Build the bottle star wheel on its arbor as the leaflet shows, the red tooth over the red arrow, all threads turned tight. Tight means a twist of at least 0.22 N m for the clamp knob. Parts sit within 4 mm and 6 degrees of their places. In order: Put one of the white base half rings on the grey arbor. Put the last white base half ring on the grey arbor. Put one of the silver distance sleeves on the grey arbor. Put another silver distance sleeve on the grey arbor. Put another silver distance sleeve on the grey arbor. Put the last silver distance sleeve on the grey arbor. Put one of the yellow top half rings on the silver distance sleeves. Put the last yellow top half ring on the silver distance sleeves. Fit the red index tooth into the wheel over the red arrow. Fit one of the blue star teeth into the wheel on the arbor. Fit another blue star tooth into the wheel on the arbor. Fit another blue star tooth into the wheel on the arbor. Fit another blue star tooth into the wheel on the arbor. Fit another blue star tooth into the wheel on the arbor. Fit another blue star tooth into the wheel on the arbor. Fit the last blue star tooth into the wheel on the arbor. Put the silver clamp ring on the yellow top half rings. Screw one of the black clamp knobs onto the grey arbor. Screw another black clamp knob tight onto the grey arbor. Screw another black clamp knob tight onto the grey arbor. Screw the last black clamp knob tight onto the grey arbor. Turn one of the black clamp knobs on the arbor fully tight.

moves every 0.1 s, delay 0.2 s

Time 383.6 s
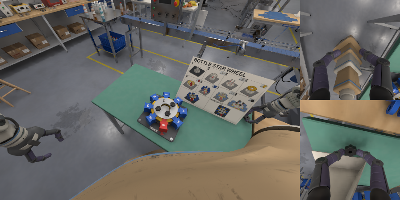C556 R654649320480598508464500407027t500479646i500523646e631546283 L395619267500600500528500596047t500532646i500468646e363530231 E483554

R476498454500469500500t500517493i500475490e510486469
R466499458500464500500t500519492i500472488
R455500470499460501500t500521491i500469486
R447499489499460501500t500523490i500466484
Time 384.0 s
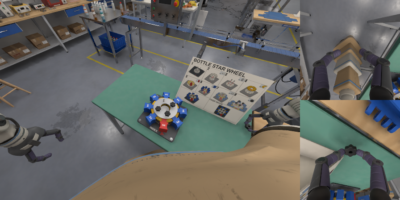C556 R645648303479598500502500400027t500480646i500523646e636541270 L395620267500600500528500596047t500532646i500468646e362530231 E483554

R445499507500463501500
R443499517500465501500t500520492i500469487
R444498521499467500500t500518493i500472488
R444497521499467500500t500511496i500481493
